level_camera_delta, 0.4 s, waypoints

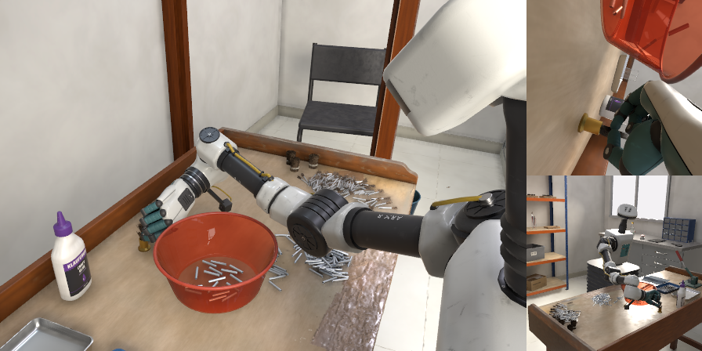R -245 558 761, -87 46 -16, 16 -4 -99, 0, tips 17 38 106, 19 52 108, 7 44 68, -10 42 61, -22 40 55. Camera 600, 1 48 88, 100 -3 0

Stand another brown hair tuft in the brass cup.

R497504500502500490500t501503499i500497498m500500500l500500500
